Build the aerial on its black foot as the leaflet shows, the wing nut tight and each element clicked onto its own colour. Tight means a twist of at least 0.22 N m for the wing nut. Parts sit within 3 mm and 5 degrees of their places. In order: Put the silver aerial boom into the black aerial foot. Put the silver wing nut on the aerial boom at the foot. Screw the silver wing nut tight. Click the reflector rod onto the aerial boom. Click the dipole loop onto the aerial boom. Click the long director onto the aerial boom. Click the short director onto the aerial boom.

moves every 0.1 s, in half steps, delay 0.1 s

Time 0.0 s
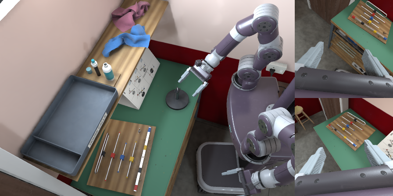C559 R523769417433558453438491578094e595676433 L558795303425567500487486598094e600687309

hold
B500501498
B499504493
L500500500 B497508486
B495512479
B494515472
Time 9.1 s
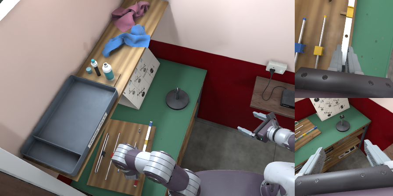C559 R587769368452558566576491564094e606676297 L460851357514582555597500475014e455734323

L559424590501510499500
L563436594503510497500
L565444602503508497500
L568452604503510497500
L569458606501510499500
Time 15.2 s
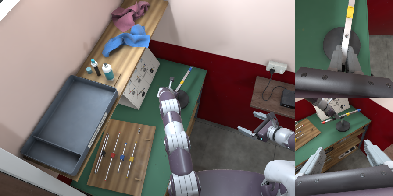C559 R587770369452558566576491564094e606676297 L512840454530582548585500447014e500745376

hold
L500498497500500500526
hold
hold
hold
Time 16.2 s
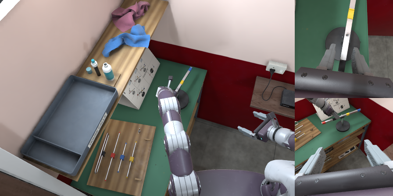C559 R587770369452558566576491564094e606676297 L510836453529582549586501448040e499739375

L418472429500488500500
L408488419500486500500
L404502415499486499500
L404512415499484499500
L405522416500484500500
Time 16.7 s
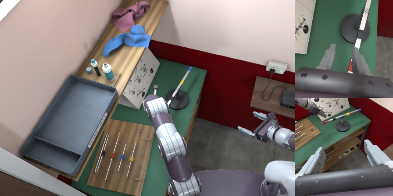C559 R587769368452558566576491564094e606676297 L487830433523582552591500459040e487726366

L405530416499486501500
L407540418499486501500
L411548422500486500500
L418556429500486500500
L430560439500488500500
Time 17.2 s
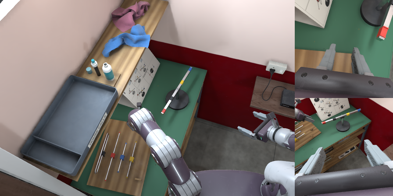C559 R587769368452558566576491564094e606676297 L463840413517582555596500471040e471729356

L448560452499492501500
L467556468499494501500
L482548481
L492538491
L496518496501498501500
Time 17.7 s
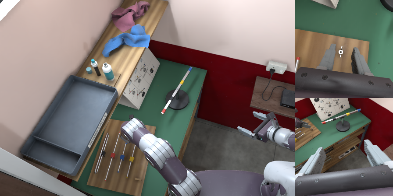C559 R587769368452558566576491564094e606676297 L452854404514582556597499476040e462742351

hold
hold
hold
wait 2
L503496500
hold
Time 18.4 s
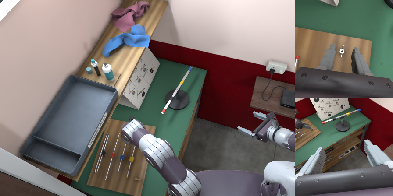C559 R587769369452558566576491564094e606676297 L452856404513582556597500477040e461745351

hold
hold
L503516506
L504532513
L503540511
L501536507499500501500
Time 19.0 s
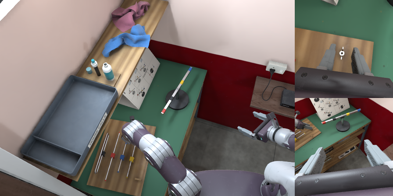C559 R587769368452558566576491564094e606676297 L452860405513582556597500477040e462748352

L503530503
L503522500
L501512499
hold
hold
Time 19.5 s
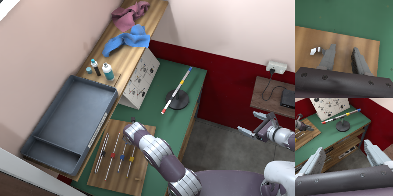C559 R587769369452558566576491564094e606676297 L452867407513582555597500477040e462756353

hold
hold
L497476497497498500510
L490456498493498501500
L473442501483498503500
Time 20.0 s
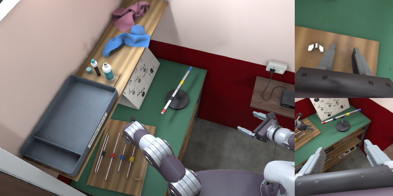C559 R587769369452558566576491564094e606676297 L452864406512583554597500478050e462754353

L459442504473496504500
L448454503467492504500
L445468503466492505500
L450488501470492507500
L459502498477494508500
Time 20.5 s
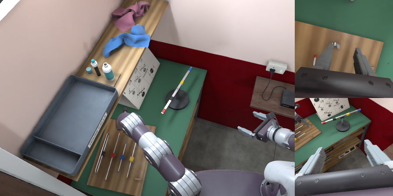C559 R587769369452558566576491564094e606676297 L439853408507594534598499482050e460742357

L477504497486496505500
L492500497
hold
hold
hold
hold
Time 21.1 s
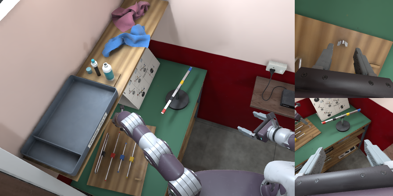C559 R587769368452558566576491564094e606676297 L435855408504597526599500485050e460744359

L501520504500498500500
L500542511500496500500
L500552514500496500500
L501548513501496501500
L503540509
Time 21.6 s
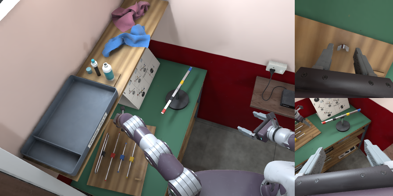C559 R587769369452558566576491564094e606676297 L435862410504597525599499487050e460753360

L501530504
L501514501
hold
L501498499
hold
